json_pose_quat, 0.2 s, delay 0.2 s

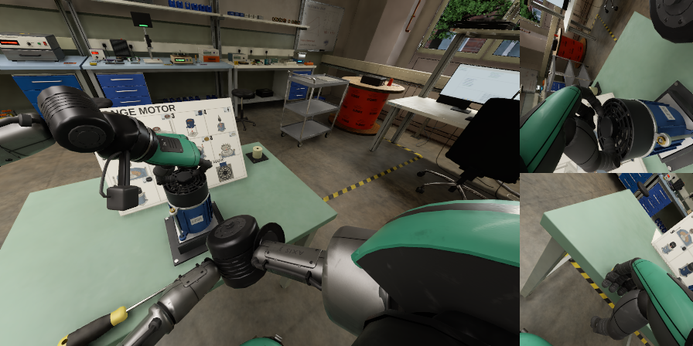R 266 196 30, 2 -9 -100, 99 16 1, 48, tips 15 15 124, 21 78 125, 4 78 125, -13 79 121, -27 81 109. L 481 -88 211, 42 0 -91, 1 100 1, 23, tips 15 -20 107, 17 -72 107, 7 -45 63, -10 -43 55, -22 -42 51. Base. Head -33 32. Camera 137 -49 491, 62 -47 -63, -55 -83 8
{"right": {"position": [0.266, 0.196, 0.030], "rotation": [0.037, 0.648, 0.760, -0.026], "gripper": 0.048, "thumb": [0.015, 0.015, 0.124], "index": [0.021, 0.078, 0.125], "middle": [0.004, 0.078, 0.125], "ring": [-0.013, 0.079, 0.121], "little": [-0.027, 0.081, 0.109]}, "left": {"position": [0.481, -0.088, 0.211], "rotation": [0.216, 0.006, 0.976, 0.003], "gripper": 0.023, "thumb": [0.015, -0.020, 0.107], "index": [0.017, -0.072, 0.107], "middle": [0.007, -0.045, 0.063], "ring": [-0.010, -0.043, 0.055], "little": [-0.022, -0.042, 0.051]}, "base": [0.000, 0.000, 0.000], "head": [-0.584, 0.565]}

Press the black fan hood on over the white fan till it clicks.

{"right": {"ring": [-0.013, 0.079, 0.122], "little": [-0.027, 0.080, 0.109]}, "left": {"position": [0.474, -0.042, 0.236], "rotation": [0.210, -0.035, 0.977, 0.011], "gripper": 0.021, "thumb": [0.016, -0.021, 0.106], "index": [0.017, -0.072, 0.108], "middle": [0.007, -0.044, 0.072], "ring": [-0.010, -0.041, 0.063], "little": [-0.022, -0.040, 0.055]}}
